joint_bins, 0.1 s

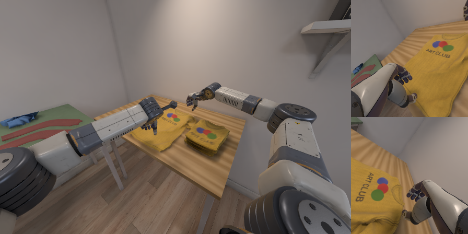R joints 102 76 -100 80 79 -40 15, 645 -553 105, 29 -5 -96, 95 -9 29, 37, tips 15 21 124, 21 72 126, 4 73 125, -12 73 122, -28 76 109. L joints 94 -14 -87 67 52 -78 82, 582 -237 91, 9 -13 -99, -99 8 -10, 38, tips 15 -20 124, 21 -73 125, 4 -73 125, -13 -74 122, -28 -76 109. Torso joints 528. Base. Head -36 32. Camera 123 -52 463, 69 -50 -52, -58 -81 0

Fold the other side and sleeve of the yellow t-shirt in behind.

125 124 130 116 147 124 104 99 128 128 128 128 128 128 128 128 128 128 128 128 128 128 128 126 128 128 129 127 125 135 100 128 128 128 128 128 128 128 128 128 128 128 128 128 128 128 128 128 128 128 128 128
